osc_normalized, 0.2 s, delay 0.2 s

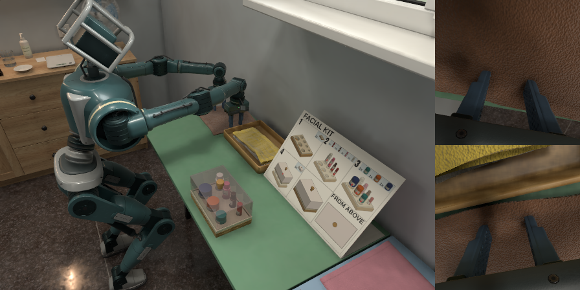R 612 -42 21, 0 1 -100, -100 -1 0, 41. L 617 148 19, -1 1 -100, -100 0 1, 41. Base. Camera -47 -1145 823, 37 72 -59, 89 -45 1

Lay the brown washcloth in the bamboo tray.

[0.000, 0.000, -0.020, 0.000, 0.000, 0.000, 0.25, 0.000, 0.000, -0.020, 0.000, 0.000, 0.000, 0.25, 0.000, 0.000, 0.000]
